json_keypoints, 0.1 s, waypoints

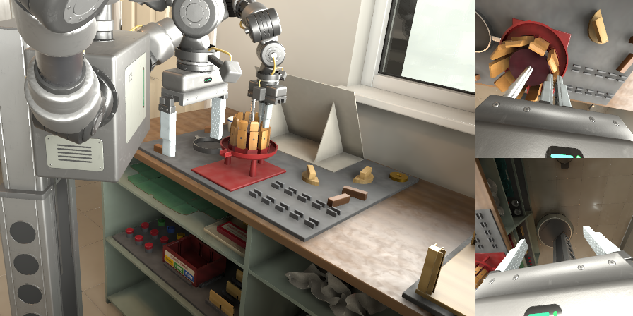R 299 -320 328, 1 0 -100, -58 -82 0, 110. L 454 260 182, 1 0 -100, 70 -71 1, 5. Base. Camera 363 -1053 598, 1 93 -38, 100 2 8
{"right": {"points": [298.6, -320.0, 447.6, 336.7, -266.9, 327.8, 261.7, -373.1, 327.4]}, "left": {"points": [453.2, 259.9, 301.7, 463.2, 250.7, 181.8, 445.4, 268.7, 181.6]}, "base": [0.0, 0.0, 0.000]}

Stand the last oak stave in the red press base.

{"right": {"points": [299.3, -319.9, 447.6, 337.0, -266.5, 327.8, 262.9, -373.4, 327.5]}, "left": {"points": [454.1, 259.1, 301.5, 461.6, 252.4, 181.5, 447.2, 267.0, 181.6]}, "base": [-0.7, -0.1, -0.001]}
